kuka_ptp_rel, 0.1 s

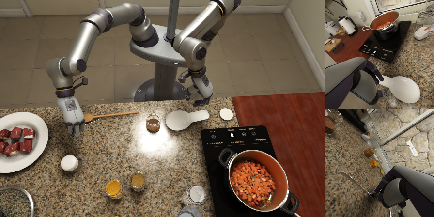R joints -4 51 39 4 43 -59, 772 -242 110, 39 -13 -91, 67 72 18, 0, tips 16 45 136, 23 59 138, 6 60 137, -11 28 71. L joints -25 28 89 -42 77 116, 537 189 141, 3 -28 -96, -25 -93 26, 22, tips 17 -33 137, 24 -71 138, 6 -72 137, -11 -31 88. Camera 1029 120 945, -47 -5 -88, -21 98 6

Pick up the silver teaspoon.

R: PTP_REL {A1 -2.04, A2 -2.68, A3 4.91, A4 -2.58, A5 -1.40, A6 1.16}
L: PTP_REL {A1 -1.05, A2 1.63, A3 -2.12, A4 2.31, A5 -0.60, A6 1.25}
L: GRIP(24.9)
